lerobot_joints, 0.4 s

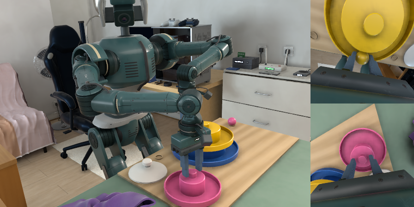R joints 79 33 -78 65 -100 91 -138, 586 -241 81, 0 2 -100, -20 -98 -2, 40. L joints 97 13 -102 101 -85 78 -92, 389 -14 92, 0 0 -100, 0 -100 0, 36. Torso joints 422. Base. Camera 1022 -797 526, -68 66 -32, 71 71 -5
{"right_j1.pos": 79.4, "right_j2.pos": 32.8, "right_j3.pos": -77.6, "right_j4.pos": 64.6, "right_j5.pos": -100.1, "right_j6.pos": 91.4, "right_j7.pos": -137.5, "right_grip.pos": 36, "left_j1.pos": 96.9, "left_j2.pos": 13.0, "left_j3.pos": -102.2, "left_j4.pos": 101.5, "left_j5.pos": -85.4, "left_j6.pos": 78.1, "left_j7.pos": -92.5, "left_grip.pos": 33, "t1.pos": 421.8, "forward.pos": 0.0, "left.pos": 0.0, "turn_left.pos": 0.0}

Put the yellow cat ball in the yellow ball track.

{"right_j1.pos": 78.5, "right_j2.pos": 32.5, "right_j3.pos": -77.9, "right_j4.pos": 64.0, "right_j5.pos": -100.5, "right_j6.pos": 90.3, "right_j7.pos": -137.5, "right_grip.pos": 0, "left_j1.pos": 95.9, "left_j2.pos": 12.8, "left_j3.pos": -103.0, "left_j4.pos": 101.1, "left_j5.pos": -86.7, "left_j6.pos": 77.2, "left_j7.pos": -92.4, "left_grip.pos": 43, "t1.pos": 421.9, "forward.pos": 0.1, "left.pos": 0.0, "turn_left.pos": 0.0}
